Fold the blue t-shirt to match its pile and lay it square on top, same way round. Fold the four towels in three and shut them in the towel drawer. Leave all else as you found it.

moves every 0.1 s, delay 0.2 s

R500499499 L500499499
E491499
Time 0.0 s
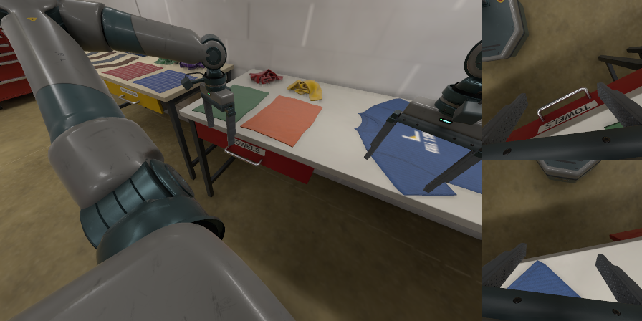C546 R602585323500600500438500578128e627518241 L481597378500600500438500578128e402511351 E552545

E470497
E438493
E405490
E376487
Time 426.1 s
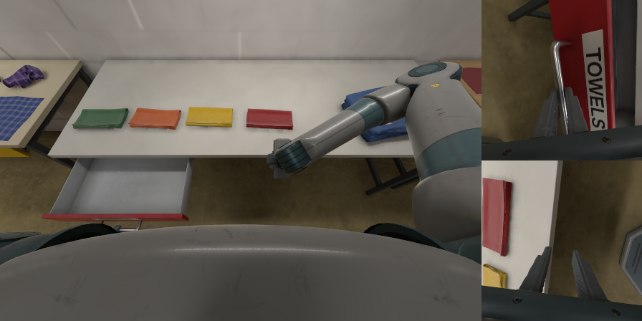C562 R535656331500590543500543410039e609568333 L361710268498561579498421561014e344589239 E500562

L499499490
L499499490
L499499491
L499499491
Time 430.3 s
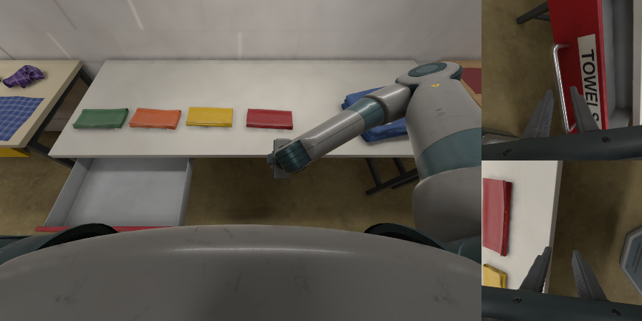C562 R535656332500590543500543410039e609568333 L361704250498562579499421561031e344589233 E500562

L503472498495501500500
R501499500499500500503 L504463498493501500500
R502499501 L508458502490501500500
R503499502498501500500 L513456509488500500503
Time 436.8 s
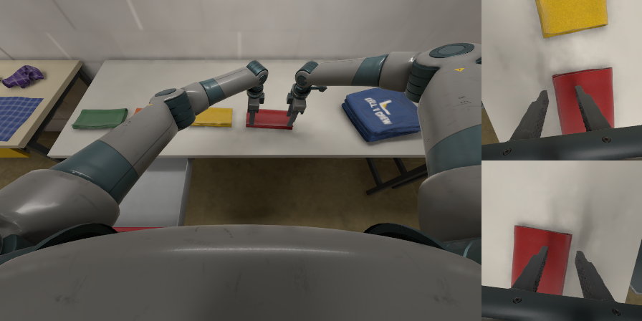C562 R561667395500600507495507400051e609559333 L513668397499600507505493600050e452588333 E500562

hold
R500504499 L499502499
R500509499 L499507500
R501515500 L499513501
R501519501 L500516502501500499500
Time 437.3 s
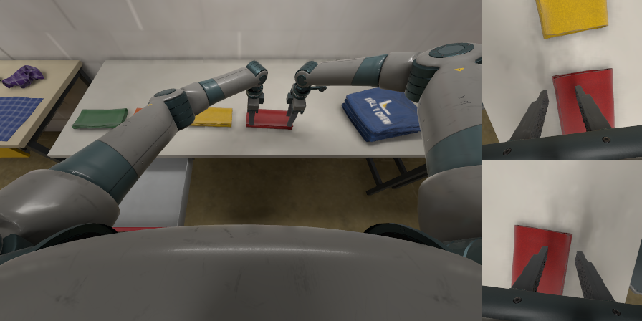C562 R561667395500600507495507400051e609559333 L513669397499600507505493600050e452589333 E500562

R501519501 L500516502
R501517500 L500515501
R501513499 L499511500
R501508499 L499507500
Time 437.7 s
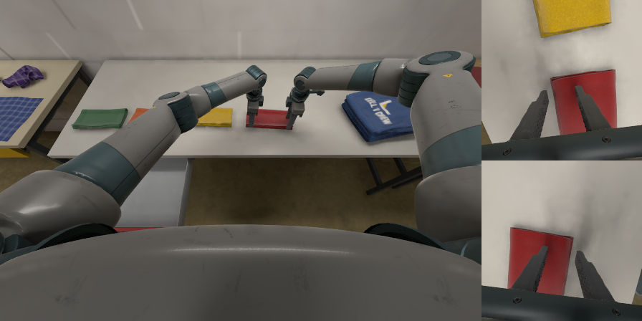C562 R561673396500600507495507400051e607563333 L513674398500600507505493600050e455590332 E500562

R500504499 L499503499
hold
hold
hold
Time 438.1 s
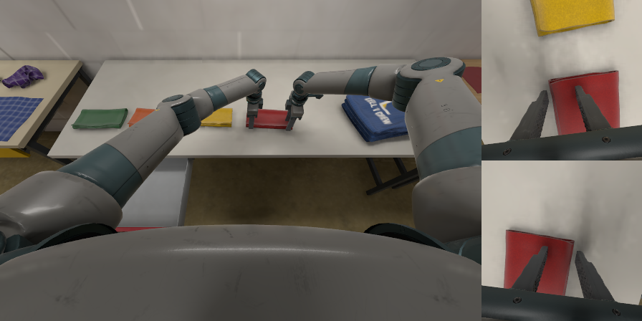C562 R562677396500600507495507400051e606566333 L513677398500600507505493600050e456592331 E500562

R499499499
R499500499 L499500499
R499501499 L499501499
R499502499 L499503499
R499503499 L499503499
R499503499 L499503499
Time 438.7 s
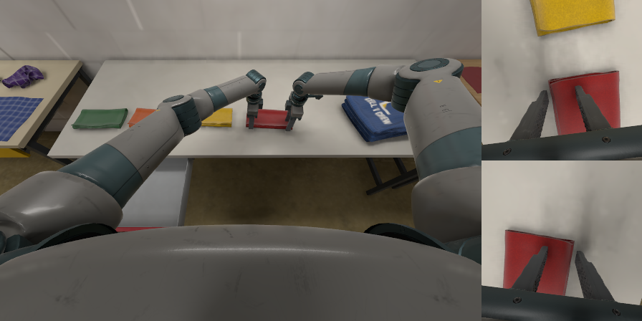C562 R562678396500600507495507400051e606566333 L513678398500600507505493600050e457592331 E500562

R499503500 L499503499
hold
hold
R499501499
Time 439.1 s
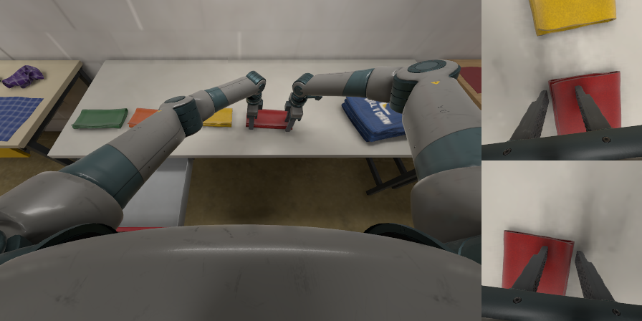C562 R562679396500600507495507400051e606567333 L513679399500600507505493600050e458592331 E500562

R499502499 L499501498
L499502498
R499502499500500500495 L499502498500500500496
hold
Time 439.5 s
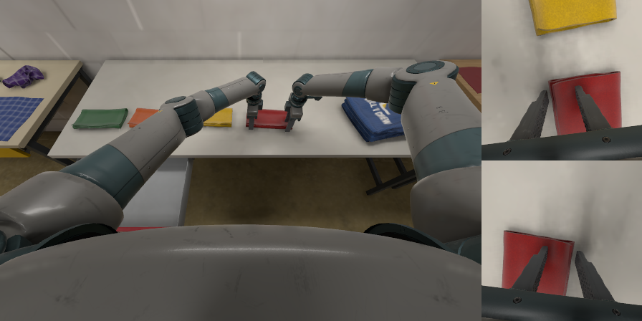C562 R562680397500600507495507400051e605568333 L513679399500600508505492600050e458593331 E500562

L499502498
hold
R499502498499500500495 L499502498499500499495
hold
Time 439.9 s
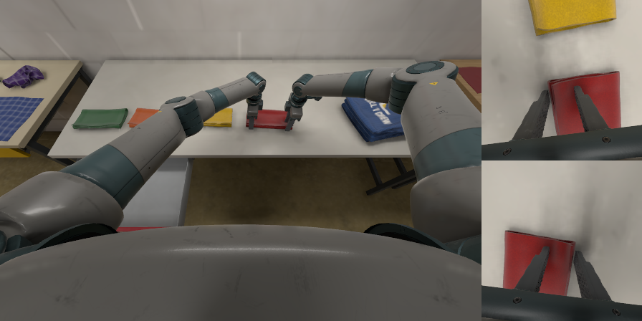C562 R562680397500600508495508400046e606568333 L513680399500600508505492600046e458593331 E500562

R500502497499500500494 L498503497499500500494
hold
R500503497499500500495 L498502497499500500495
hold
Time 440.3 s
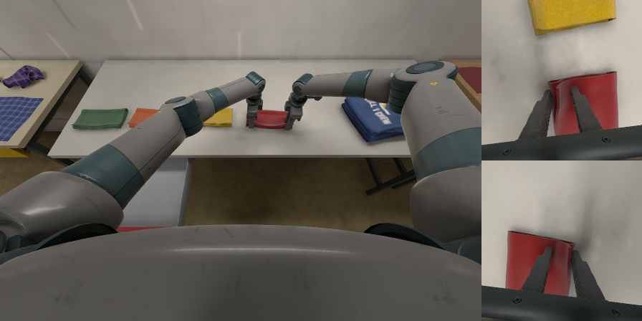C562 R562680397500600508495508400036e605568333 L513680399501600508505492600035e458593331 E500562

R499503497499500500495 L498503497499500500495
hold
R500503496499500499496 L499503497499500500495
hold
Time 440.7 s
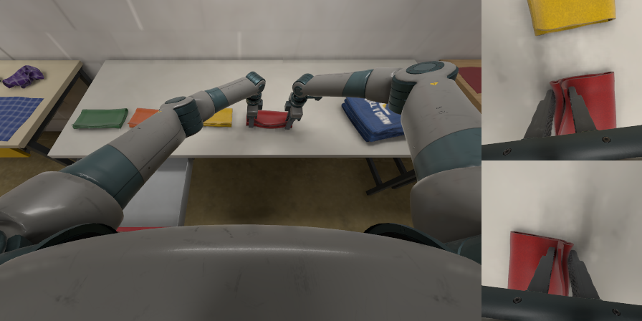C562 R562680397500600508495508400026e606568333 L513680400501600508505492600026e458593331 E500562

R500503496498500500494 L499502497499500500495
hold
R500503497499500500494 L498503496499500500493
hold
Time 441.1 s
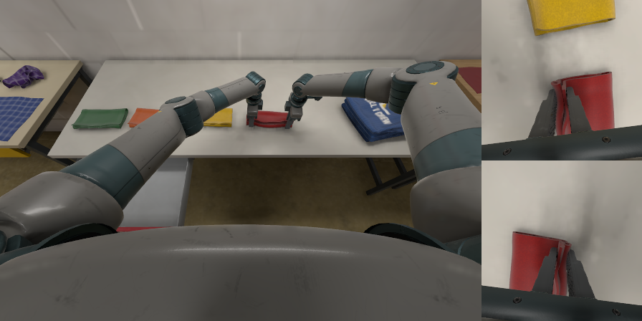C562 R562680397500600508495508400019e606568333 L513680400501600508505492600018e458593331 E500562

R500503497499499499492 L498503496499500500492
hold
R500503497499500500493 L498503497499500500494
R500503497499500500493 L498503497499500500494
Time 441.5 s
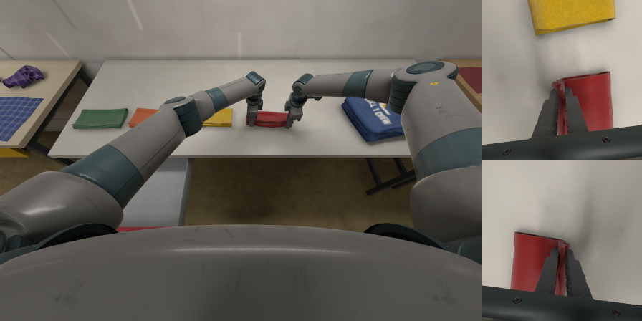C562 R562680397500600508495508400014e606568333 L513679400501600508505492600013e458593331 E500562

R500503497499500500494 L498503497499500500494
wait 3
R500501498 L498502498
R500499498 L498500499
R500494500500500499500 L499495500
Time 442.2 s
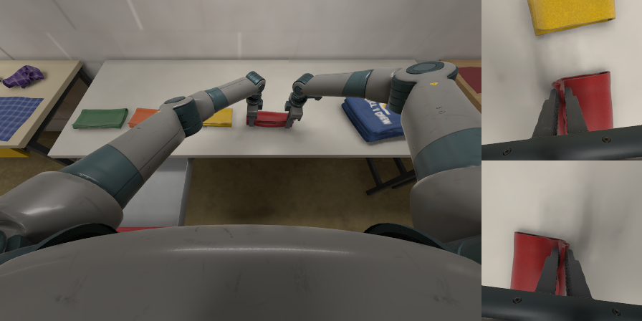C562 R562679397500600508495508400013e606568333 L513679400501600508505492600012e458593331 E500562

R500489501 L499490501500499501500
R499482503501500499500 L499483502
R499475504 L498476503501499500500
R499468502502500500500 L498469501502499500500
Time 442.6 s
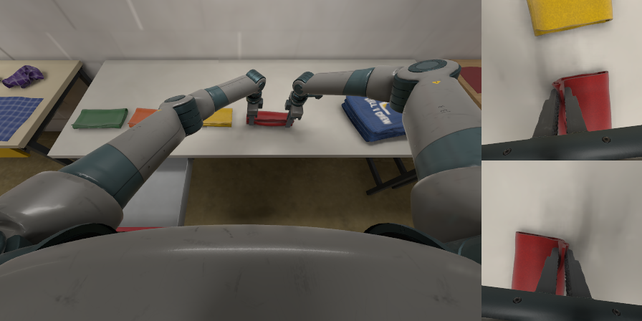C562 R562677397501600508495508400013e606566333 L513677400500600508505492600011e458591331 E500562

R498464500 L497465499
R496461498501499500500e506478500 L495462496501499500500
R493461495e503477501 L493461494500499500500
R489463492500498500500e501477502 L489463489499498500500
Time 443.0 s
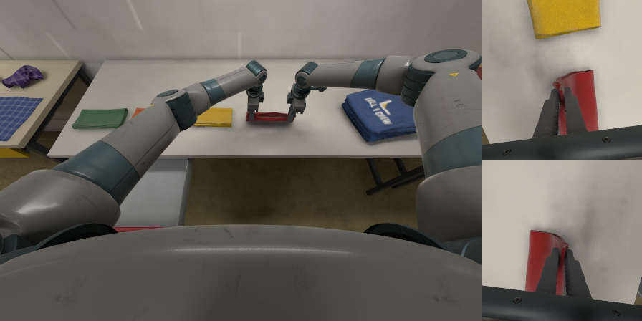C562 R561667398500600510495510401013e609562332 L513668400500600510504490599011e454589333 E500562

R486467488500498500500 L486466484499498500500
R483473482500497500500 L482472478500498500500
R480478477 L480478473500498500500
R479482473500498500500 L479483469499498500500
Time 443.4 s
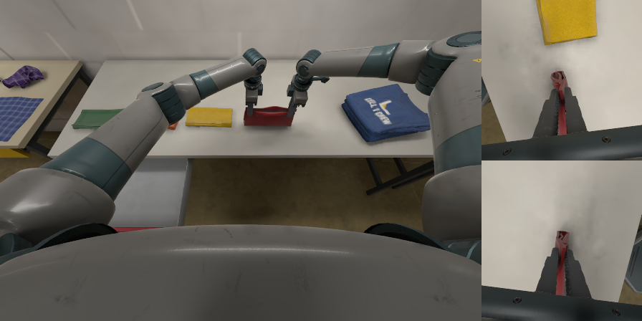C562 R558656396500600510498510401013e611553332 L510656397500600510502490600011e446585335 E500562

R479486470 L478487467499498500500
R479490469499498500500 L479490467499498500500e468502497
R480492470 L479492467
R481494472 L481495469
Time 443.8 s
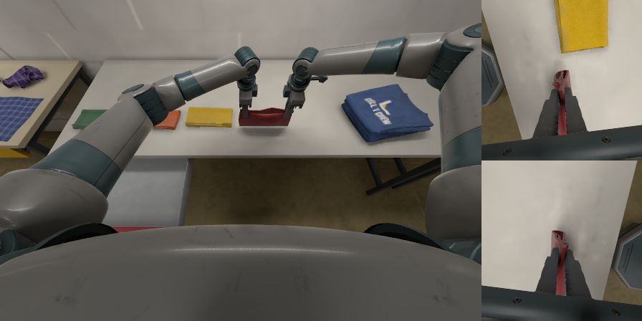C562 R552650387500599510500510401013e613549332 L503650387500599510500490599011e433586334 E500562

R483496474500499500500e496495502 L483496472499499500500e485504497
R486497479 L486498477
R489498482500499500500 L489498481
R492498487 L492500486499499500500
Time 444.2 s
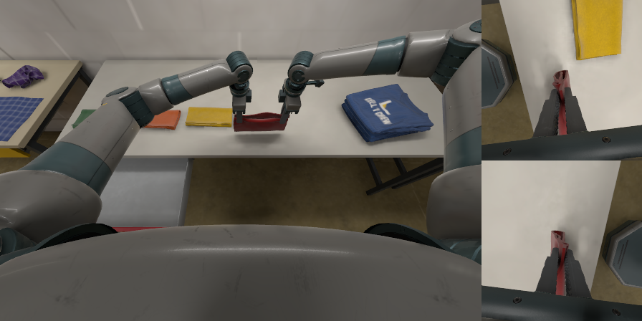C562 R546649378500600510501510400013e613547331 L498648377500599510499490599011e423587333 E500562

R495499492 L495499491
R497499495 L497499495
hold
hold
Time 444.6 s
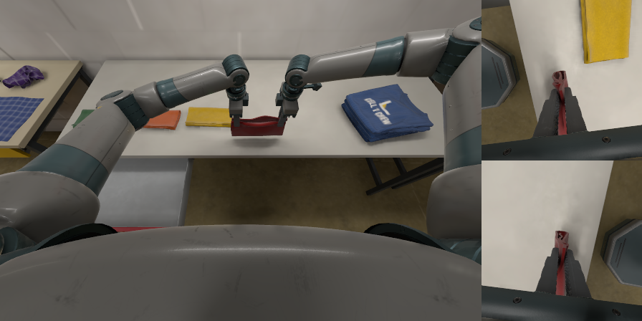C562 R543648374500600510502510400013e613546332 L495648373500600509498491600011e419589331 E500562

hold
hold
hold
hold
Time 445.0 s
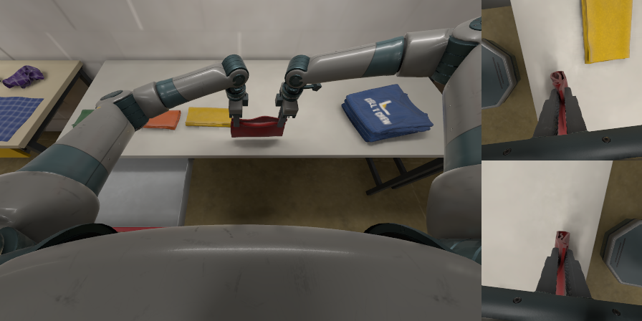C562 R543649374500600509502509400013e612546332 L495648373499600509498491600011e418589331 E500562

hold
hold
hold
hold
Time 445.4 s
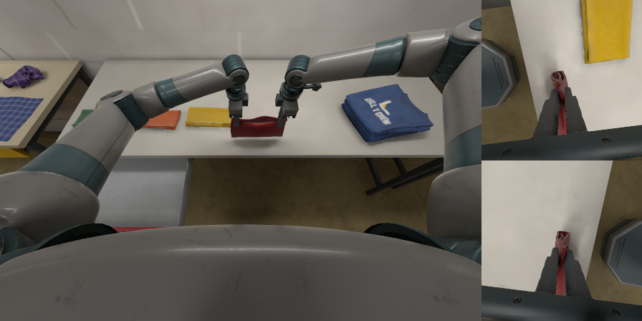C562 R543649374500600509502509400013e612546332 L495648373499600509498491600011e418589331 E500562

hold
hold
hold
hold
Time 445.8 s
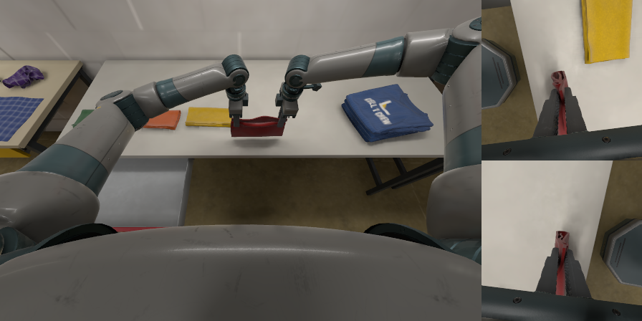C562 R543649374500600509502510400013e612546332 L495648373499600509498491600011e418589331 E500562

hold
hold
hold
hold
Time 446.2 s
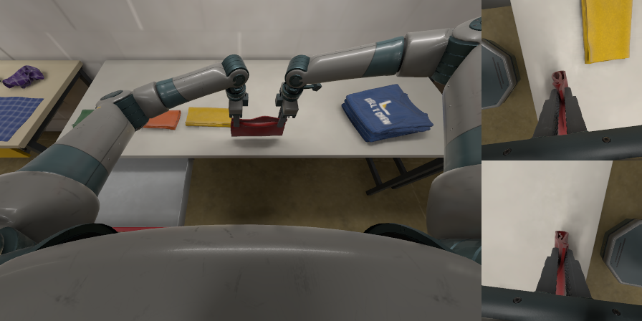C562 R543649374500600509502509400013e612546332 L495648373499600509498491600011e418589331 E500562

hold
hold
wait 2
B500504500
B500514500
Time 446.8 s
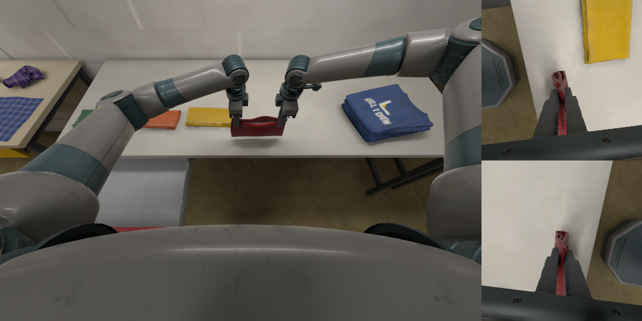C562 R543649374500600509502509400013e612546332 L495648373499600509498491600011e418589331 E500562

B500526500
B500537500
B500546500
B500554500
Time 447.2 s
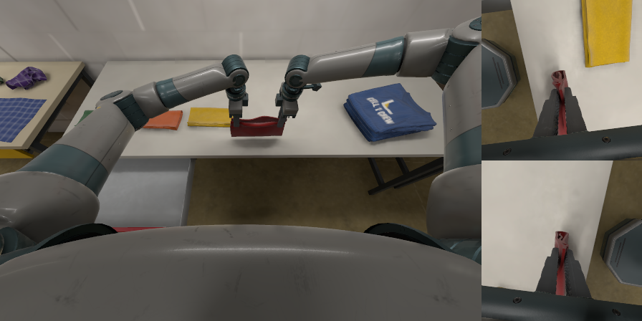C562 R542649374499600509502509400013e610546332 L494648373499600509498491600011e416589331 E500562

B500560500
B500565500
B501567501
B501567501
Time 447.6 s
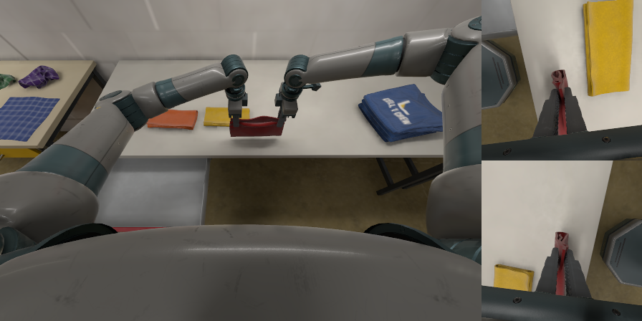C562 R543648374500600510502510400013e612546332 L495648373500600509498491600011e418589331 E500562

B500565500
B500561500
B500555501
B500547501
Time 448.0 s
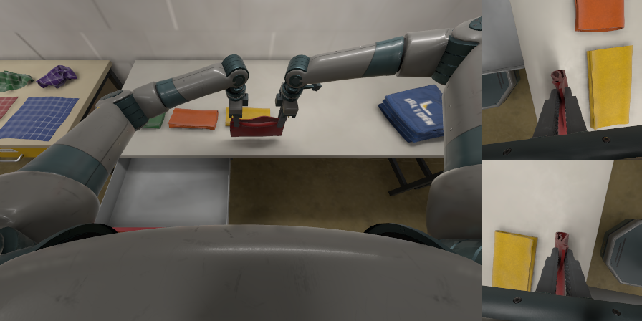C562 R543649374500600509502509400013e613546332 L495649373500600509498491600011e419589331 E500562

B500537500
B500527500
B500516500
hold
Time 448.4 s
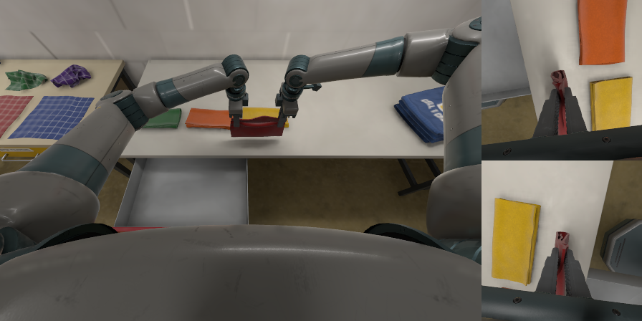C562 R544648374500600510502510400013e614546332 L496648373500600509498491600011e420589331 E500562

hold
hold
hold
hold
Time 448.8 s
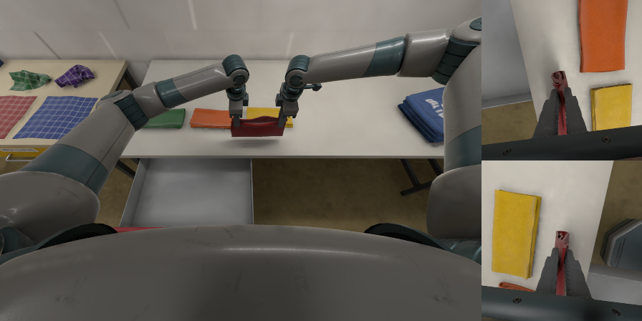C562 R543649374500600509502509400013e613546332 L495648373500600509498491600011e419589331 E500562

hold
hold
hold
hold
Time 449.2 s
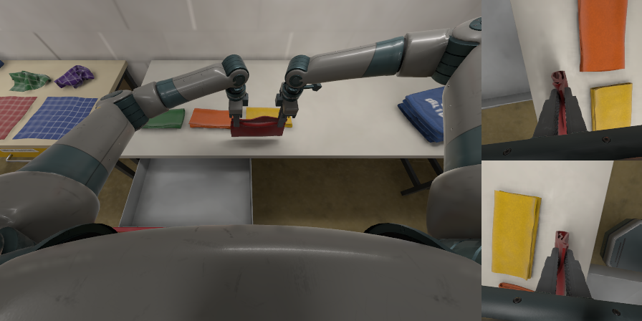C562 R543649374500600509502509400013e613546332 L495648373499600509498491600011e419589331 E500562

hold
R498499498 L498499498
R497499497 L497499497
R494499494 L494499495
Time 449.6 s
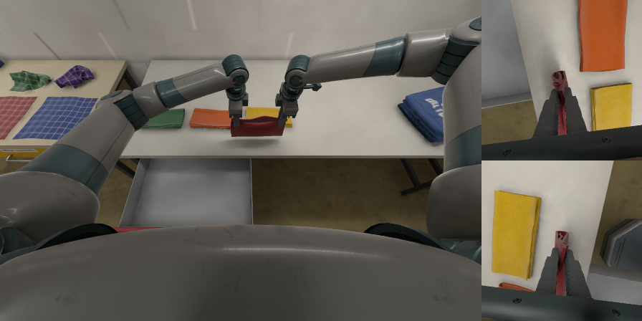C562 R543649374500600509502509400013e612546332 L495648373499600509498491600011e418589331 E500562

R492499492501500500500 L492499492501500500500
R488499489 L488499489
R485499486502500500500 L485499486502500500500
R482499484502500500500 L482499484
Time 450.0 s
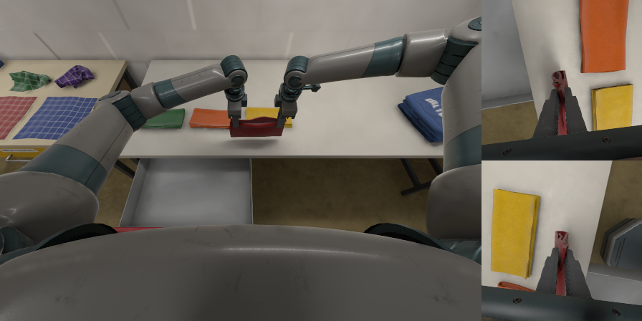C562 R542649373500600510502510400013e612546332 L494648372500600509498491600011e417589330 E500562

R479499481502500500500 L479500481502500500500
R476499479503500500500 L476500479502500500500
R473500476503500500500 L473500476503500500500
R471500475504500500500 L471500475503500500500
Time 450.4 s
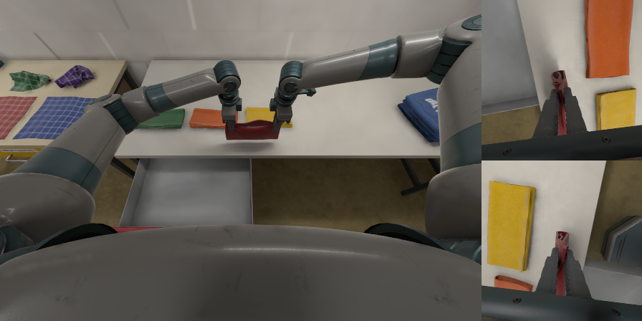C562 R537649368500599512501512401013e610547333 L489648367500599512498488599011e410590328 E500562

R470500473504500500500e478504510 L470500473503500500500
R470501473504500500500e477504510 L469501473503500500500
R469501473504500500500e473504511 L469501474504500500500
R469502474504500500500 L469502474504500500500
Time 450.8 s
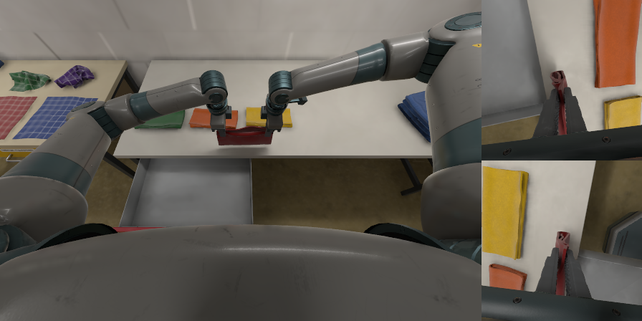C562 R528649360500599516501516401013e604548336 L480649359500599516498484599011e399592323 E500562

R469502474504500500500 L469502474504500500500
R469503475505500500500 L468503475505500500500
R469505476506500500500 L468505476506499500500
R470511478507499500500 L470511478507500501500
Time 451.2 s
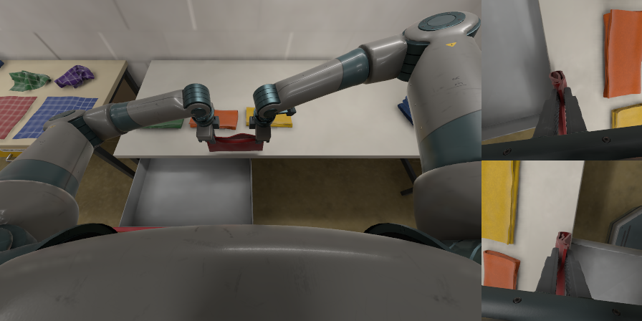C562 R518650351500598521501521402013e595549339 L469649350500598520499480598011e388593316 E500562

R472518481508500500500 L473518481508500501500
R476524484508500500500 L476525484508500501500
R480529487508500501500 L480529487507500500500
R483532489508500501500 L483532489507500500500
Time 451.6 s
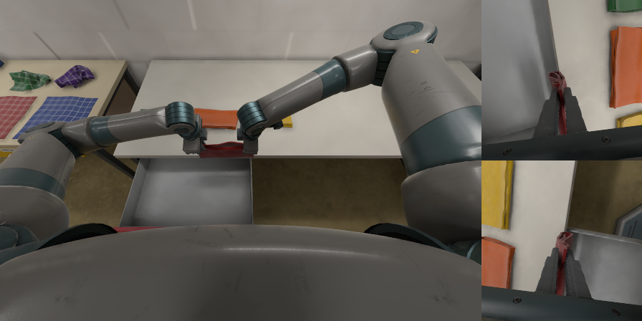C562 R508653344500596528502528404013e584555342 L459653343499596528499472596011e377594306 E500562

R487534490508500500500e476534498 L487534491507500500500
R491536492507500500500e478533496 L491536492508500500500
R495537495507500500500e483531495 L495537494508500500500
R498538496506500500500 L497538495507500500500
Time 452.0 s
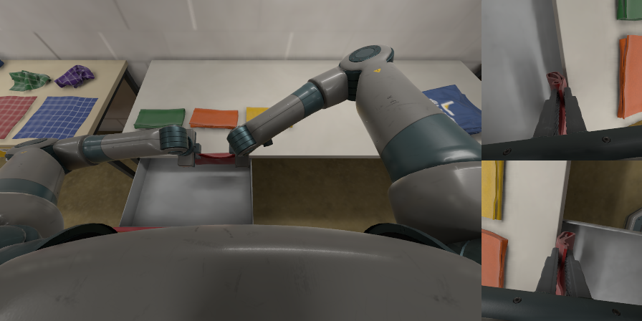C562 R501664340500593536501536407013e574567342 L453664339499594535499465594011e371599297 E500562

R500538497506500501500 L499537497506500500500
R501537498505500501500 L500536498505500500500
R501535498504500500500 L501535498504500500500
R501533497503499500500 L501533497503500500500
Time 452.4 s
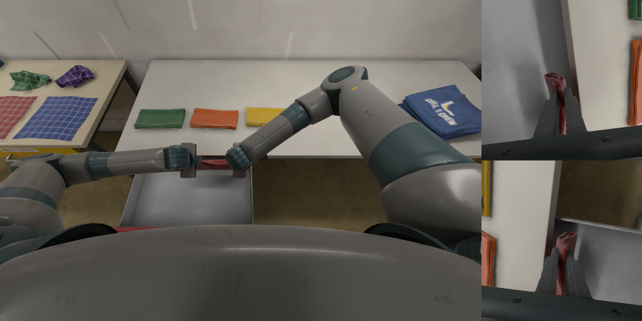C562 R500677339500590543501543410013e569578340 L451677338499590543499457590011e371605290 E500562

R501531495 L501531495e505511493
R501529492500500500500 L501529493
R501527489499500500500 L501526490499500500500
R500524487e501523490 L500524487
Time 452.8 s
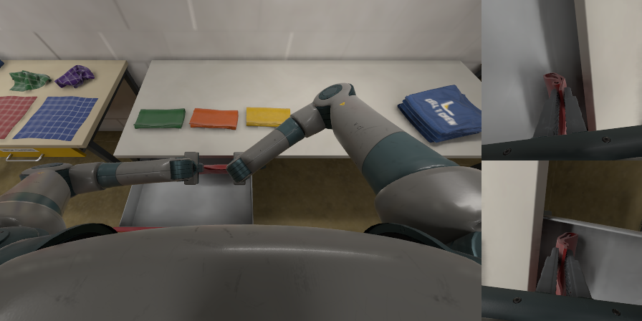C562 R500689338500589546502546411013e567588337 L451689337499589546499454589010e372611286 E500562

R501522486498500501500e506526487 L500521486498500500500
R501520486497500501500e508523488 L500519486497500500500
R501518486495500500500e506517491 L501517486496500500500
R501516486494500500500e502511494 L501516485494500500500
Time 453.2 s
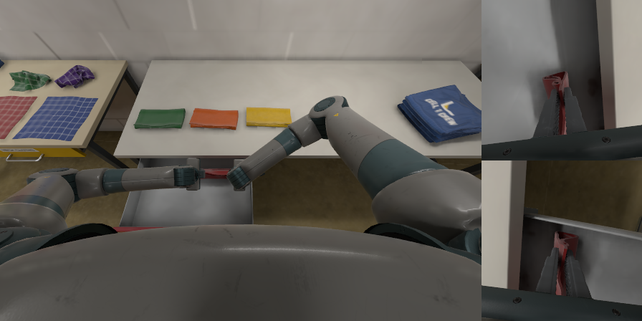C562 R500699334499590544502544410013e568597333 L451699333499590544499456590010e374614283 E500562

R501513486494500500500 L501514485494500500500
R501511486494500500500 L501511486494500500500
R501510487494500500500 L501509487494500500500
R501508488495500500500 L501507488495500500500
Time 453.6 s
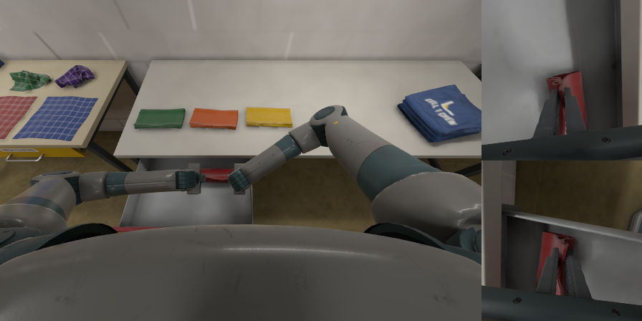C562 R500704330500592539502539408013e569600331 L451704329499592539499461592011e374615283 E500562

R501506490496500500500 L500506490495500500500
R501504492497500501500 L500505491496500500500
R500503493497500501500 L500504493497500500500
R500502494
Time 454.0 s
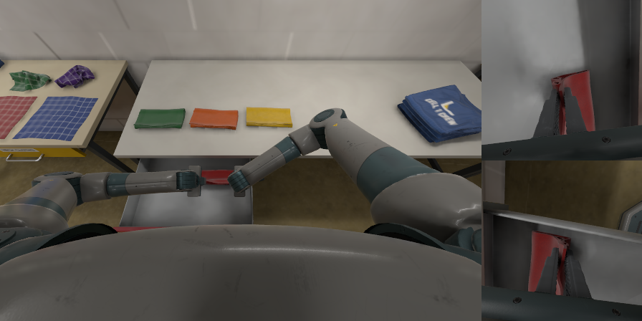C562 R500707326500594534502534406013e569602330 L452707325499594534499466594011e374616282 E500562

R501501496498500500500 L501501496
L501500498499500500500
R501500499
hold
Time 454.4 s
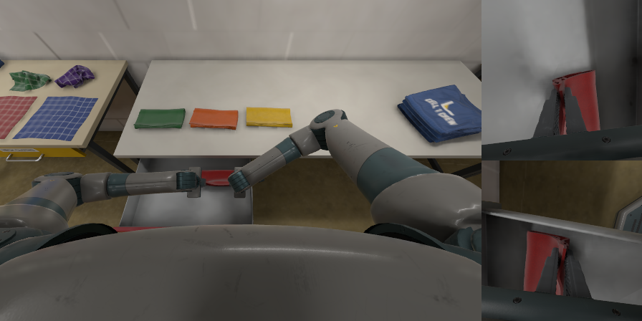C562 R500708324499595531502531405013e569602330 L451708324500595531499469595011e374616282 E500562

hold
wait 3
R502500499 L502499499
hold
hold
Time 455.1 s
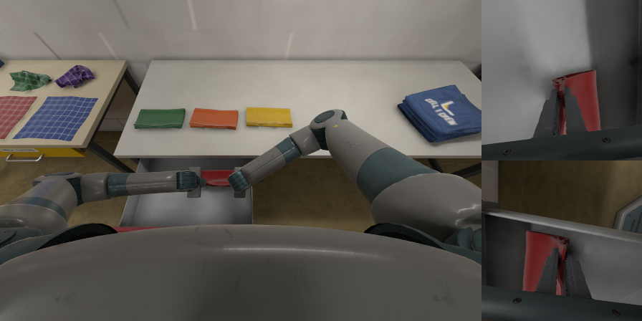C562 R500708324499595531502531405013e569602330 L452708324500595531499469595011e374616282 E500562

hold
hold
R501499500501500500520 L501499500500500500521
hold
hold
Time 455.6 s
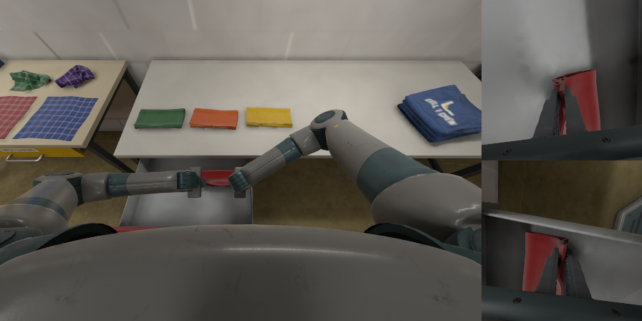C562 R500708324499595531502531405019e570603330 L452708324500595531499469595011e375616282 E500562

L501499499
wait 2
R501499497 L501499498
R501498495 L501499496
R501498491 L500498492
